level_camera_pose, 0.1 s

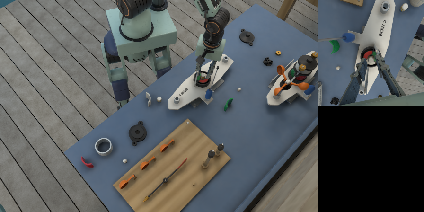R 189 893 635, 0 100 0, -96 0 29, 28. Base. Camera 1004, 0 88 47, 100 0 0
R547723409500600500404500529028 B500500500

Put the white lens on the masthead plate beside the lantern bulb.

R547717408500600500404500529028
